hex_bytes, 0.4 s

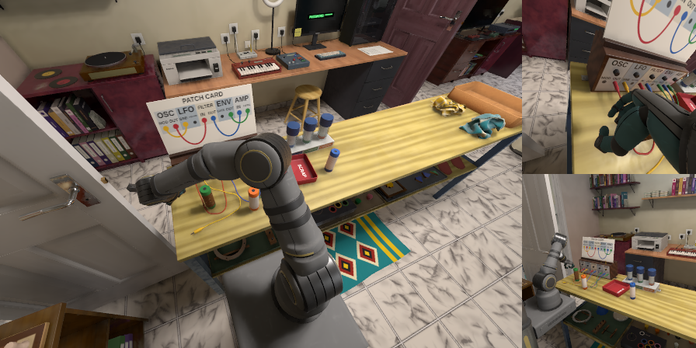R -305 585 372, -32 95 -3, 35 15 92, 10, tips 14 23 91, 14 56 92, 6 37 62. Base. Camera 669, 0 77 64, 100 0 0

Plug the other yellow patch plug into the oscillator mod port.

6166A88D38807A03ECE11800800800800800800800800800800800800
